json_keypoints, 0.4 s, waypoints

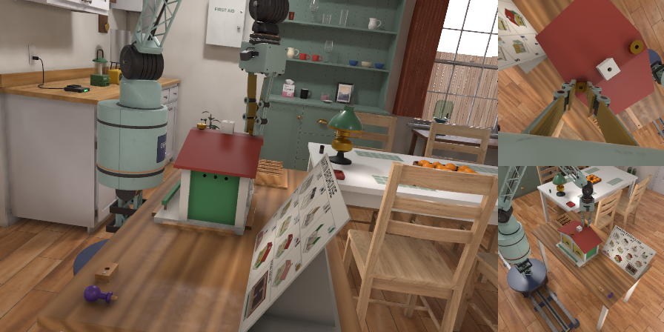R 548 -484 277, -1 0 -100, -69 72 0, 27. Base. Camera 597 -1664 496, -4 96 -28, 99 8 11
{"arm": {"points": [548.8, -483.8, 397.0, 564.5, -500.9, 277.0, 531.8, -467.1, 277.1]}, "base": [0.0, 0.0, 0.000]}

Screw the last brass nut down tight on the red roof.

{"arm": {"points": [548.7, -483.6, 398.2, 549.8, -504.0, 278.1, 545.6, -462.9, 278.2]}, "base": [-0.1, -0.1, 0.000]}
